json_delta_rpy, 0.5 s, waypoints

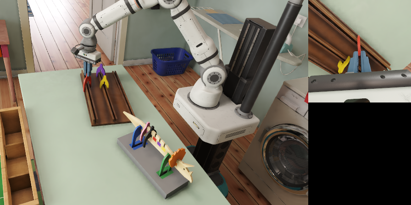R 557 -298 109, 0 0 -100, 63 -78 0, 5. Camera 876 767 770, -46 -67 -58, -87 46 16

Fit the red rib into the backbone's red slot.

{"arm": {"position": {"x": -8.1, "y": 44.5, "z": 63.6}, "rotation": {"roll": 0.0, "pitch": 0.2, "yaw": -0.2}, "grip": 0.00}}
